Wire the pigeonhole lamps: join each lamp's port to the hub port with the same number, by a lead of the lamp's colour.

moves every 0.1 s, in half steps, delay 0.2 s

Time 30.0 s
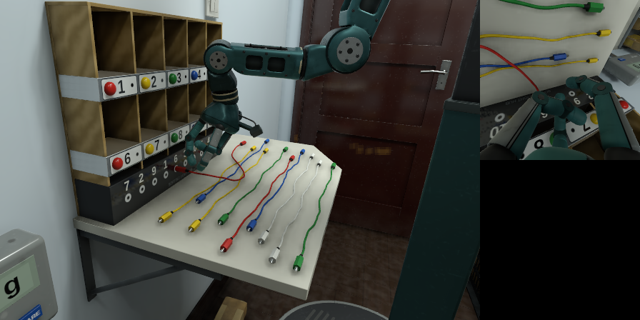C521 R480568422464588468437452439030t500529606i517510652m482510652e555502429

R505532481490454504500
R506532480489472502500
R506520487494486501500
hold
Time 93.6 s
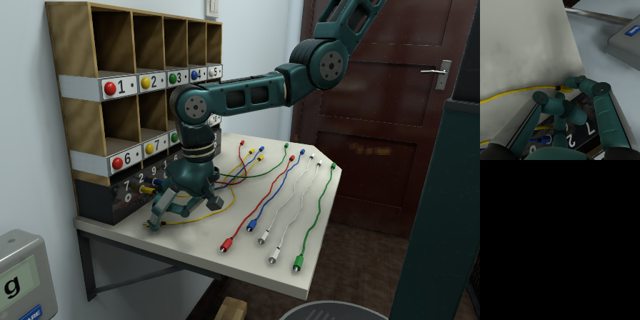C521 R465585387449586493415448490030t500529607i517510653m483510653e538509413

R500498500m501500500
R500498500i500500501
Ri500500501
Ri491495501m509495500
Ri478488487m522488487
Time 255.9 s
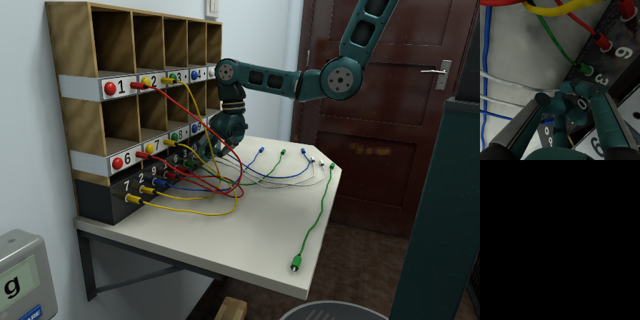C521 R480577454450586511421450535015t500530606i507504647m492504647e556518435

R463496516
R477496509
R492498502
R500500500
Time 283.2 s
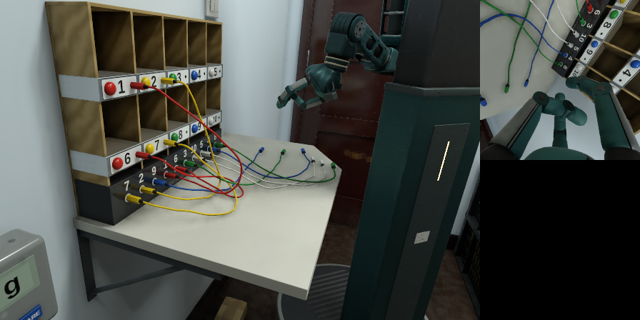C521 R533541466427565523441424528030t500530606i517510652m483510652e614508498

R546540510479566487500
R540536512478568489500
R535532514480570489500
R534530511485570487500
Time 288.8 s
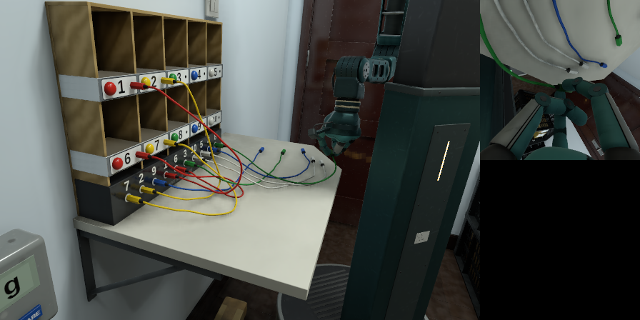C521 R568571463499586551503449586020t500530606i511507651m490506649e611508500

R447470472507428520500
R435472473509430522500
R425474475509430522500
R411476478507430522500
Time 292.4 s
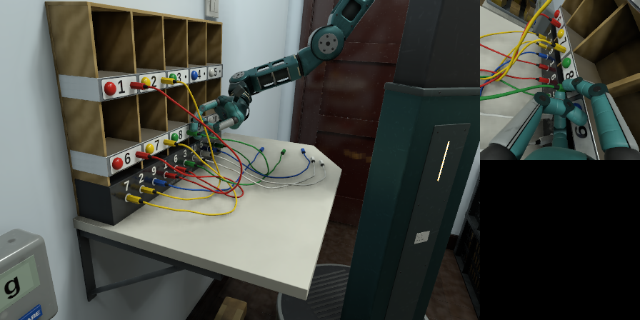C521 R475557448431539439430483569020t500530606i511507651m490506649e560499491

hold
hold
hold
R494498504
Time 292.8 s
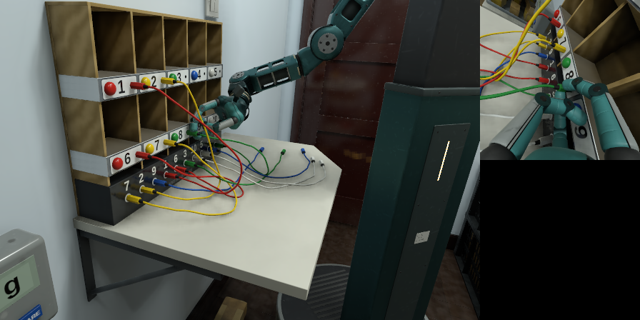C521 R475557448431539439430483569020t500530606i511507651m490506649e560499491

R492498506
R490498508
R490498508
R490498506
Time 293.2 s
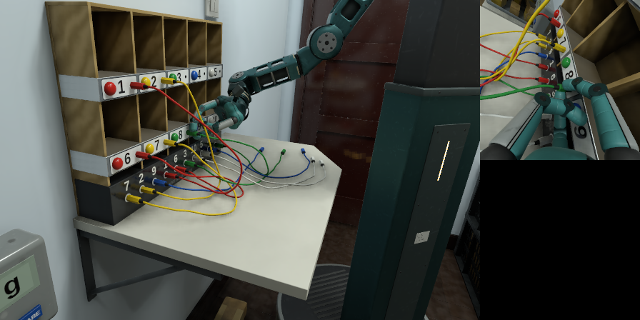C521 R474557448431539439430483569020t500530606i511507651m490506649e559499491

R490500506
hold
hold
hold
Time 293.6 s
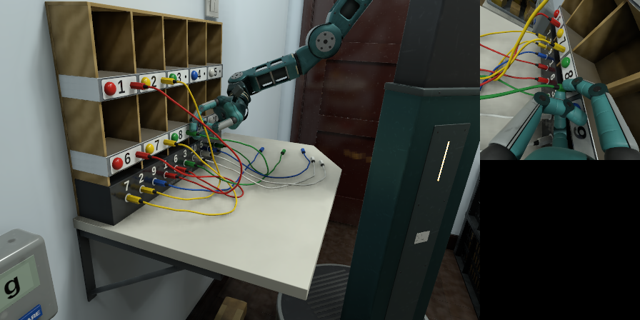C521 R474557448431539439429483569020t500530606i512507651m490506649e558498491

R488498507
R488496509
R486496509
R484496507
R484496505
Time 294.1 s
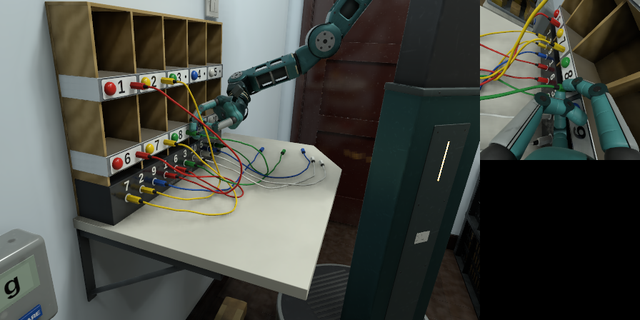C521 R474557449431539439429483569020t500530606i512507651m490506649e558498491

R482498505
R482500507
R482500509
R481500511
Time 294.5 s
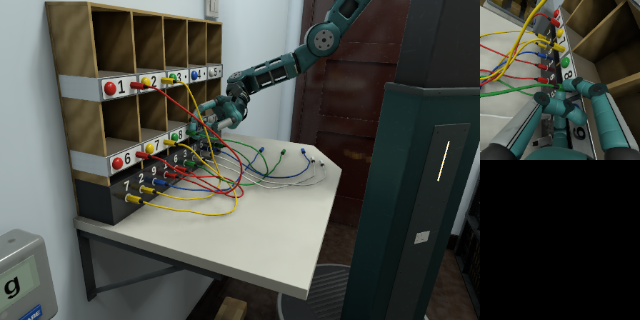C521 R474557448431539439429483569020t500530606i512507650m491505649e557497491

hold
hold
R486498509
R492498504
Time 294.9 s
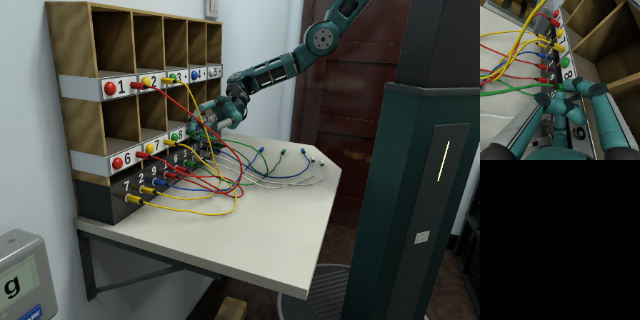C521 R474557448431539438429483568020t500530606i512507651m491505649e556497492

R500500500
hold
R500500502
R500500502
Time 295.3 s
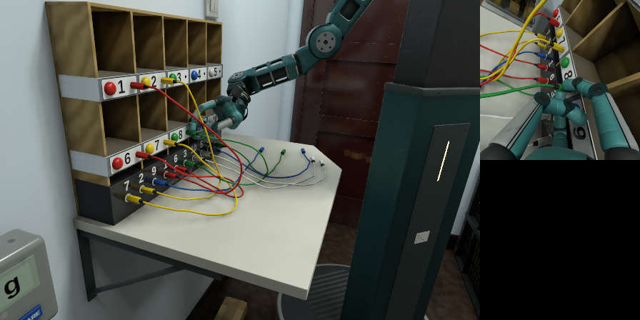C521 R474557448431539439430483569020t500530606i512507651m491505649e558498491

hold
Ri496498496m503498495
Ri511506498m490506498
hold
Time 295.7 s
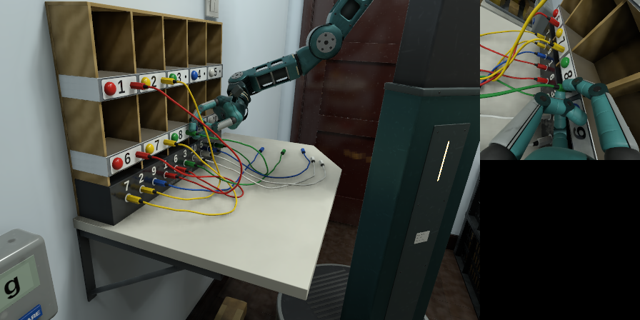C521 R474557448430539440430483569020t500530606i511507651m490506649e559499491

Ri511506498m490506498
Ri504502502m494504502
Ri498499504m499500505
Ri495497504m504498504
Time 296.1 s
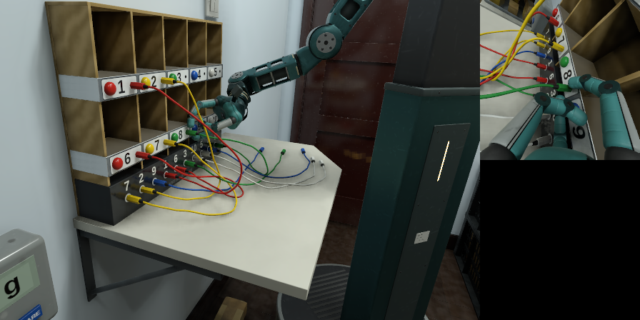C521 R474557449430539440430483570035t500530606i522512648m481511646e559499491

Rm504498504
hold
hold
hold
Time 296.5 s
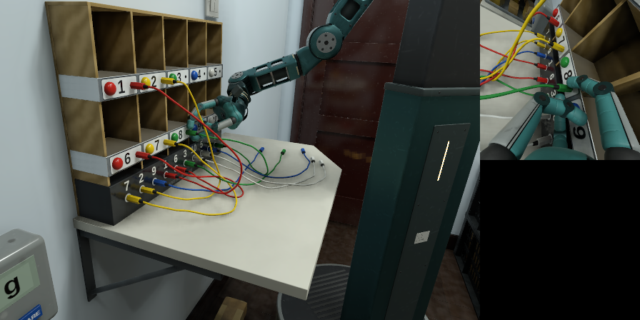C521 R474557449430539440430483570031t500530606i518510652m482510652e559499491

R524490511
R549480524502500498500
R567470527506498490500
R575462523509496482500
R579464527515500477500
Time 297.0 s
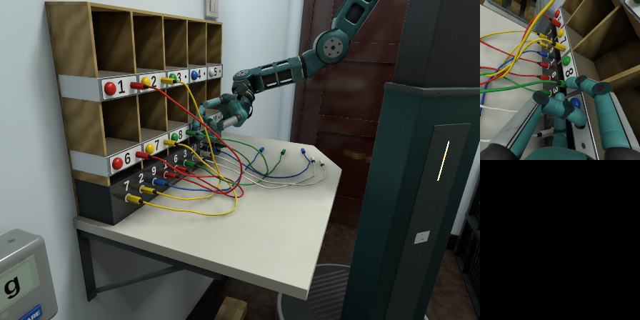C521 R479555451431540440430483569030t500530606i517510652m483510652e567503491

R580472548527512467500
R581480564536524462500
R577490575540538458500
R571498579540548456500
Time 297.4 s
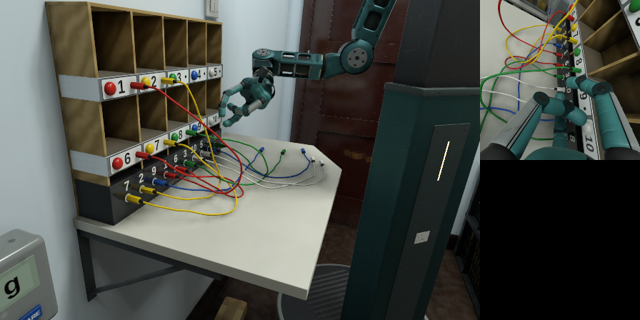C521 R496548459438559448429487569030t500530606i517510652m483510652e584508490

R565506577536556458500
R559514573534562461500
R555526566532562463500
R553536560530564465500
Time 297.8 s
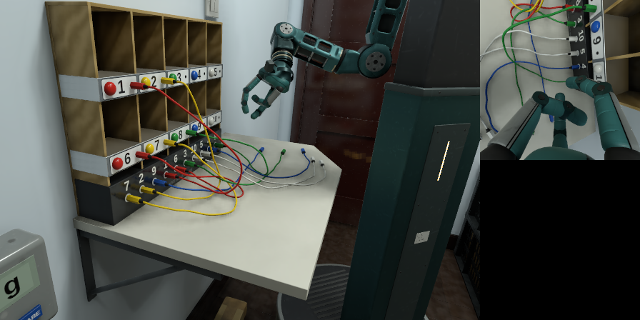C521 R513548477452587488451484586030t500530606i517510652m483510652e595510488

R554548556529566467500
R554562552531566469500
R554578548533562473500
R550584542533554477500
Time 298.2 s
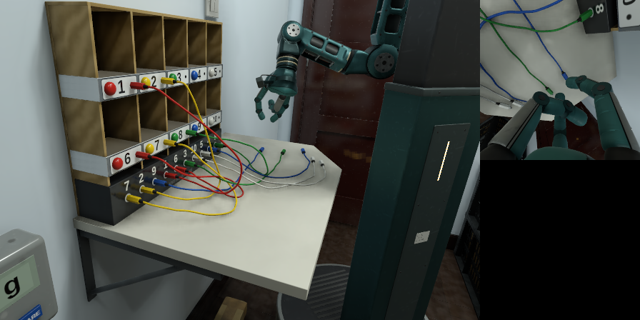C521 R525556491480594527490471595030t500530606i517510652m483510652e600510488

R541570532529540485500
R527550521522524491500
R514526511512510497500
hold
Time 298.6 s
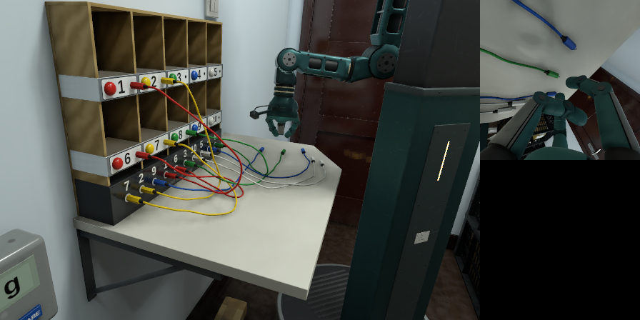C521 R537572501512586550520449583030t500530606i517510652m483510652e600510488

hold
R500500500498500500500
hold
R500504498
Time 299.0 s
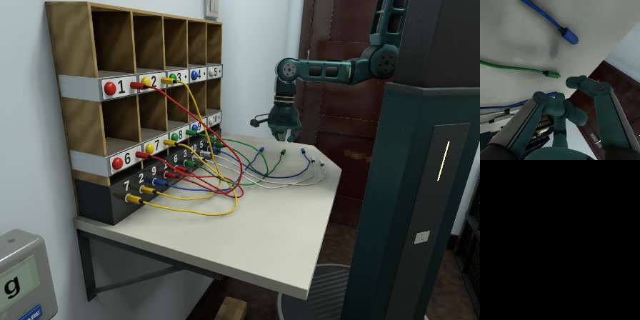C521 R539576503515583554523444579030t500530606i517510652m483510652e599510487

R498518494494502502500
R496532490490504504500
R496540492
R498538496498502502500
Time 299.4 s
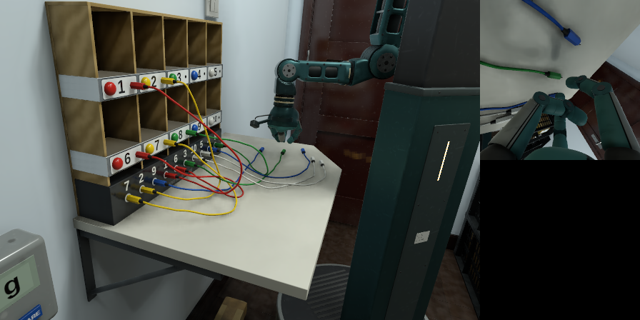C521 R539578502516584552524446580030t500530606i517510652m483510652e599510488

R500526500
R500514500
R500506500
hold
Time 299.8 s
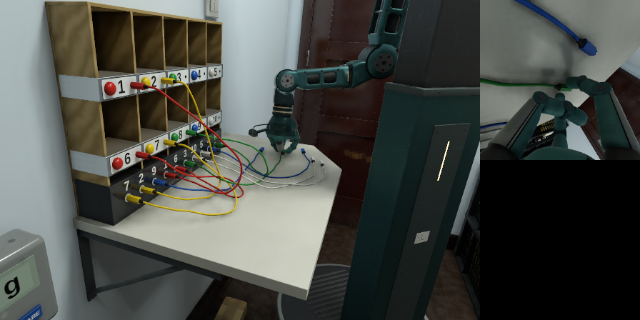C521 R538585501515586550526448581030t500530606i517510652m483510652e598510488

Rm502499500
hold
Rm503498500
R502500500
R502498500m504498500
R500498500
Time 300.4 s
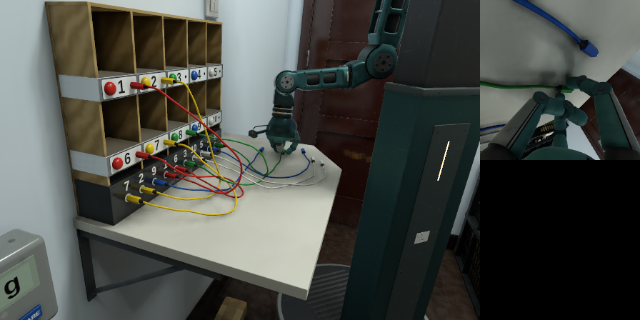C521 R538585501515585550526448581030t500530606i517510652m482510653e597510488

Rm502499499
Rm500500499
Rm498501499
Ri488493499m511494497
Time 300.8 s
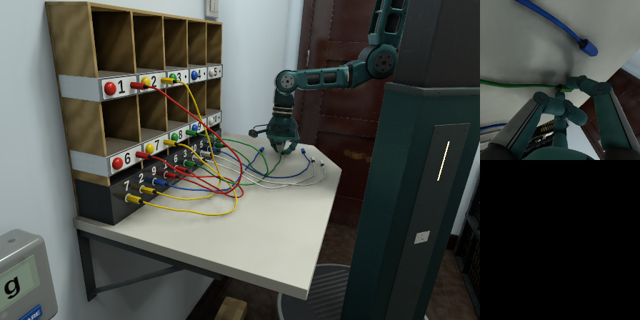C521 R538585501515586549526448582028t500530606i517510652m486508652e598510487

Ri479488487m521488486
Ri479488486m521488486
Ri479488485m521488485
Ri479488485m520488485
hold
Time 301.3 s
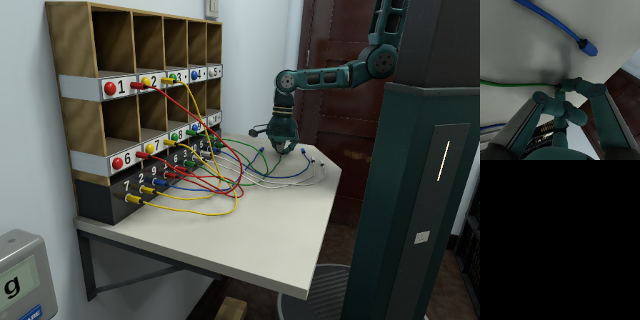C521 R538585501515586549526448582020t500530606i511507651m490506650e598510487

hold
hold
hold
hold
R500498500
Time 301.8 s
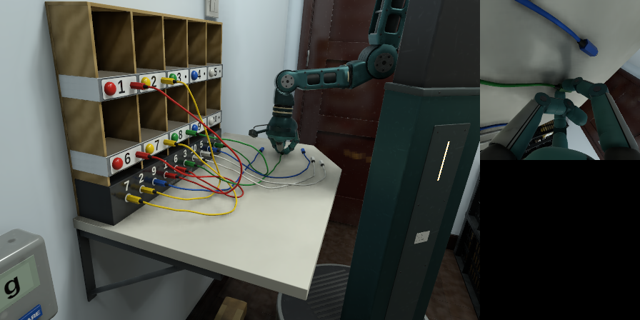C521 R538585501515586549526448582020t500530606i511507650m490506650e598510488

R500494500
R500478500
R502464494498494500500
R509462466496472504500
R519466439496448506500
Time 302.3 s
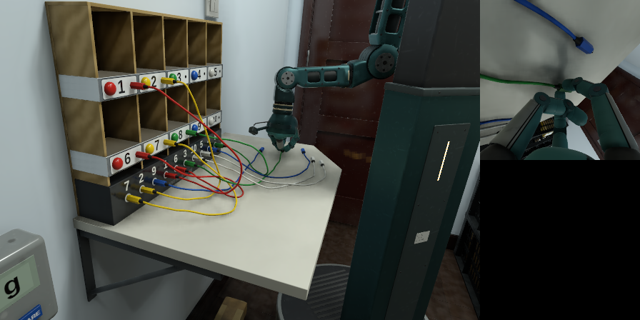C521 R538582501515586549526449582020t500530606i511507650m490506650e599510488

R531474427498432504500
R537482428498426504500
R531484433498426504500
R519482437500426506500
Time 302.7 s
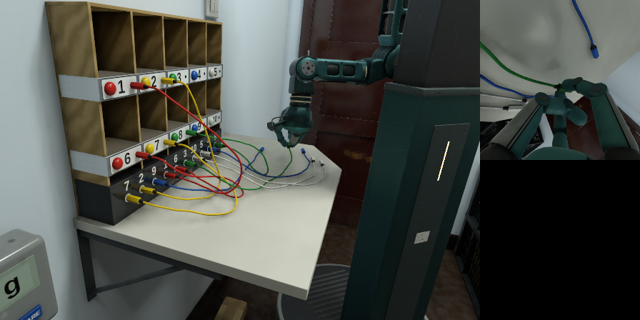C521 R542575488491587549492451587020t500530606i511507650m490506650e608510489

R503476436502426508500
R491470434501428512500
R481462429499430518500
R473454427499430524500
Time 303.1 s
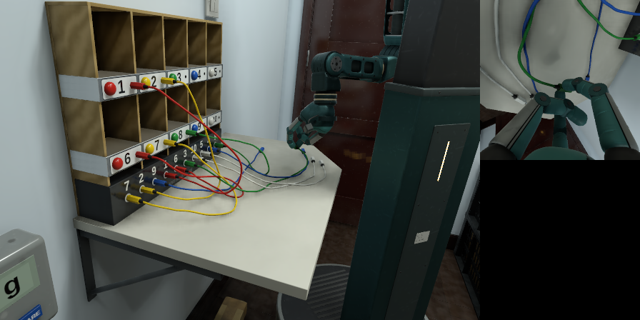C521 R545570473462585536450448569020t500530606i511507650m490506650e616508495

R465442424497432528500
R459430426495436532500
R453422432493444534500
R449416440489454532500
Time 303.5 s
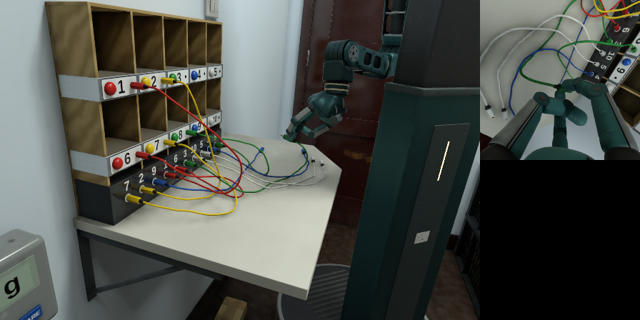C521 R537559456435575507432437538020t500530606i511506650m490506650e616508498

R440412451481468527500
R430414461473480523500
R415422474465490513500
R400434488458498502500
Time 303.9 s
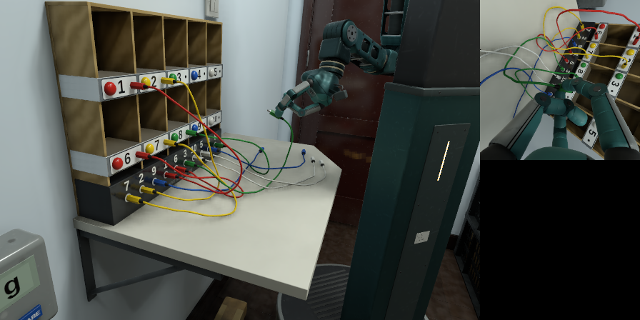C521 R525539443422558478438426526020t500530606i511506650m490506650e614509496

R390448499452504492500
R388460509449508482500
R387466519445506474500
R395468525445504470500
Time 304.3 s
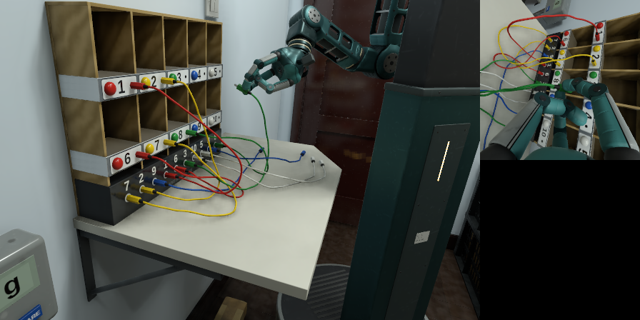C521 R503526440422548460438438548020t500530606i511506650m490506650e600510487

R417472524455502474500
R445478518467500481500
R474488509482500489500
hold
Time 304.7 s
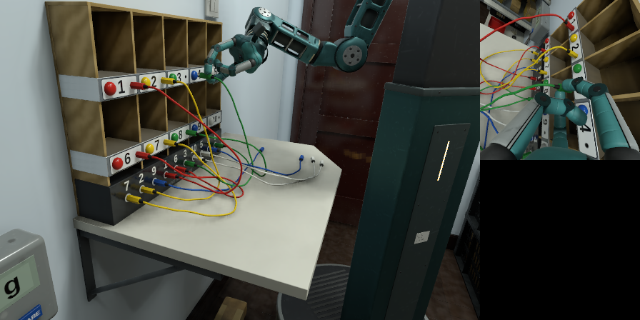C521 R482519445430546445430473566019t500530606i511506650m490506650e576506487

hold
hold
hold
hold
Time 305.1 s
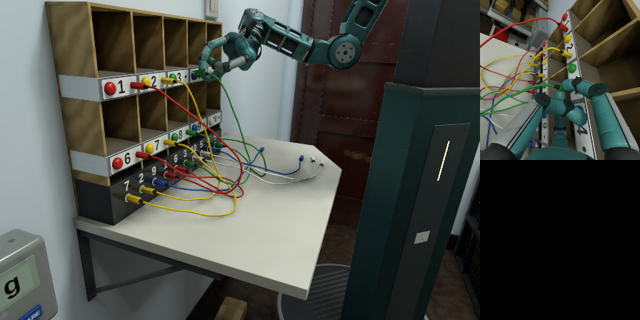C521 R481518445432545442429479567020t500530606i511506650m490506650e571505489

hold
R488512505492502506500
R476524511485502511500
R478518511490502510500
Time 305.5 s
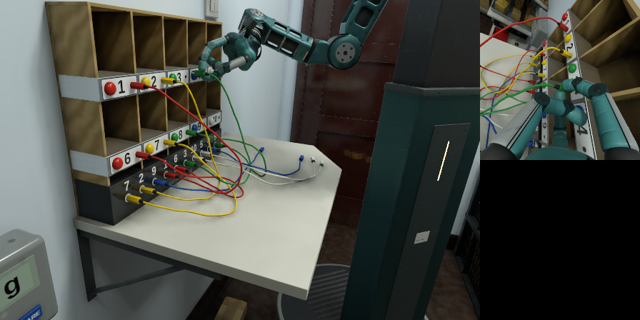C521 R480519445431544442429479567020t500530606i511506650m490506650e572505488

R484504507
R486498507
R488498509
R488498509
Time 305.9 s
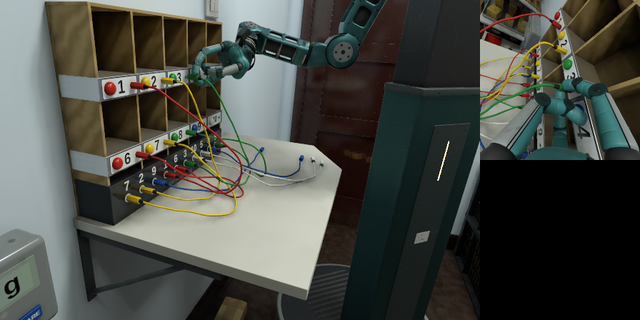C521 R476522447429537440431479569019t500530606i511506650m490506650e571504490

hold
hold
hold
hold
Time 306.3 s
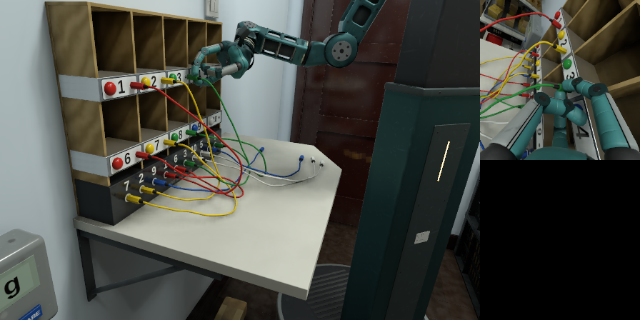C521 R476522448429537440431479569019t500530606i511506650m490506650e569504490

hold
hold
R490498508
R488498507
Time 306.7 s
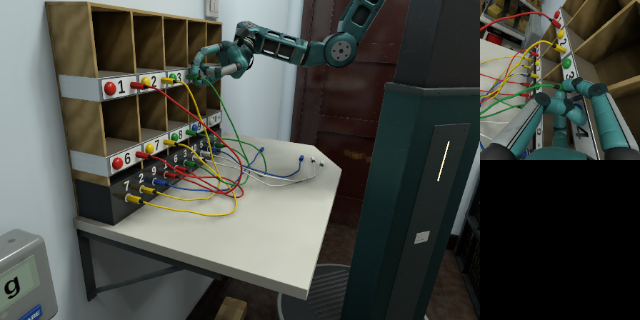C521 R475522448429537440431480569019t500530606i511506650m490506650e569504490

R486496509
R483496511
hold
R484498509
hold
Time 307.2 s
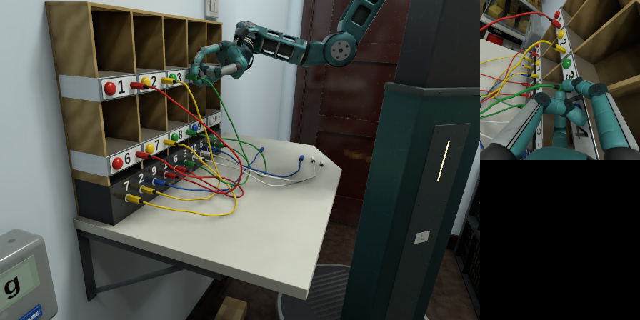C521 R475522448430537440430480569020t500530606i511506650m490506650e568503490

hold
R484498507
hold
hold
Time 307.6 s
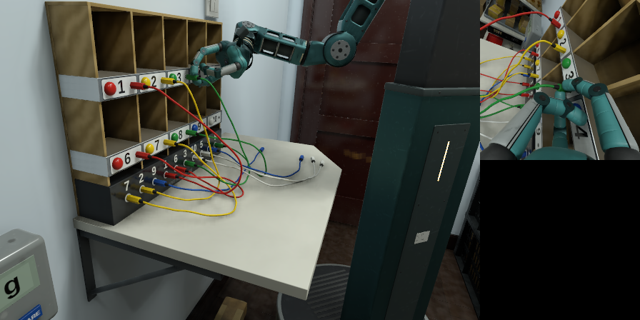C521 R475522448430537440430480569020t500530606i511506650m490506650e568503490

R483496511
R481496513
R479494511
R478494511
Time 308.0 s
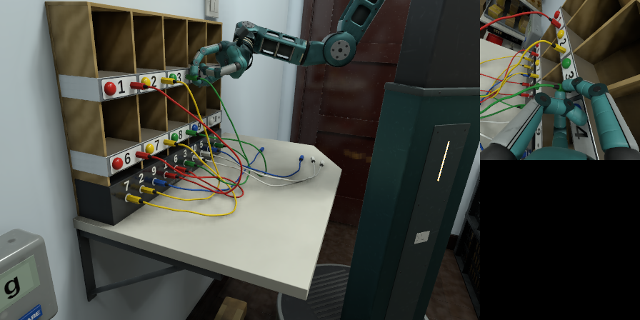C521 R475522448430537440430480569020t500530606i511506650m490506650e568503490

R476496509
R476498509
R476498511
R479500511
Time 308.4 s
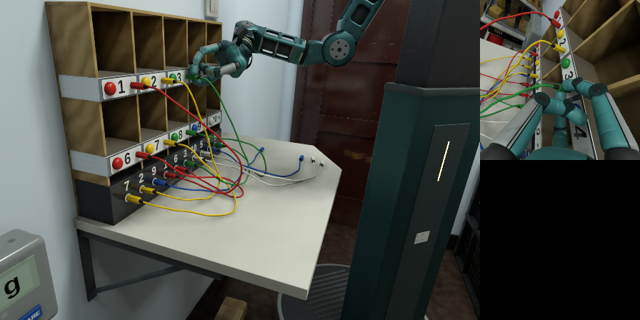C521 R474521448430538439430480569019t500530606i511506650m490506650e567503490

R481500513
hold
hold
R486498509
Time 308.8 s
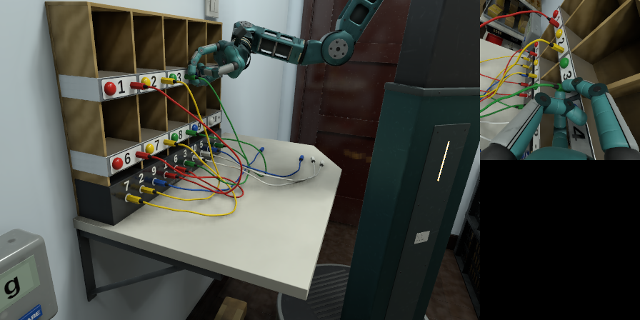C521 R473521448430537439430480569019t500530606i511506650m490506650e566503490

R494498506
R502498500
R504500500
hold
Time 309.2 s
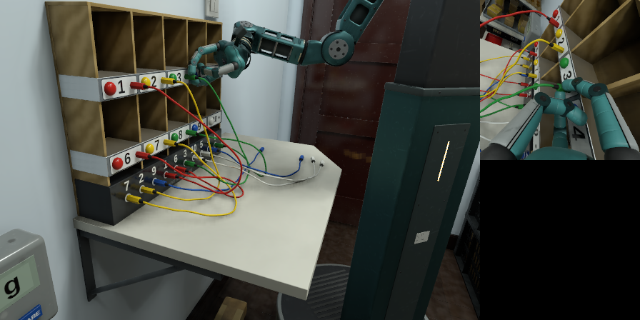C521 R474521448429537440431479569019t500530606i511506650m490506650e567503490

hold
Ri510506500m489506499
Ri510506498
Ri510506498m489506498
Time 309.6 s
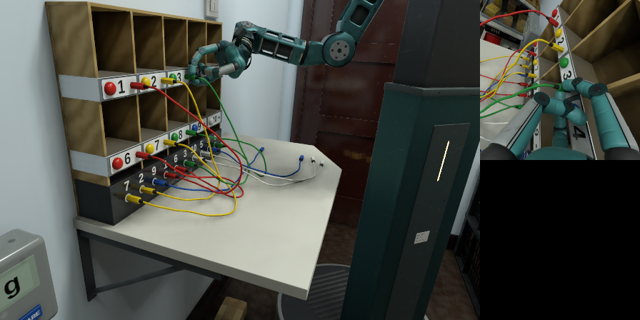C521 R474521448429537441431479570020t500530606i511506650m490506650e568503490

Ri507504501m492504501
Ri500500503m499500503
Ri497498503m502499503
Ri496498503m504498503
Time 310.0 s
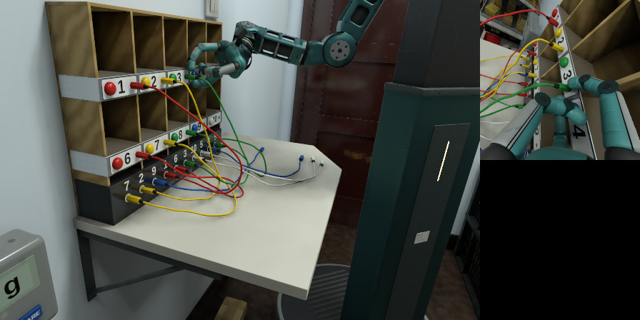C521 R474521449428537441431479570035t500530606i521512648m480512648e569504490

hold
Ri498499501
hold
hold
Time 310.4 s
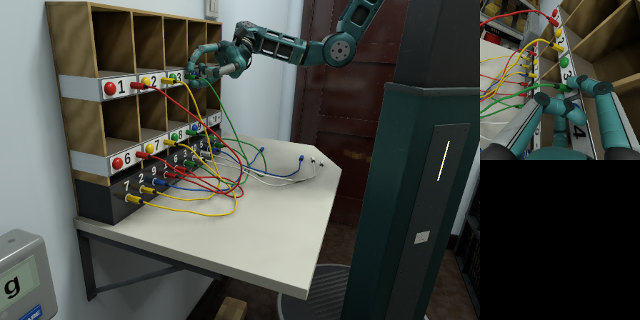C521 R474521448428537441431479570032t500530606i518511652m482511652e569504490

R523490513
R549484524500502498500
R581494532501504488500
R603510536503506474500
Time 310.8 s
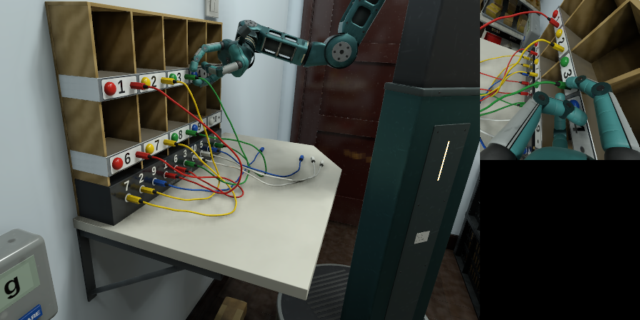C521 R477520450428537441431479570030t500530606i517510653m482510652e570504490

R602536540510512460500
R588560544518520451500
R566574553524532443500
R549580562529540441500
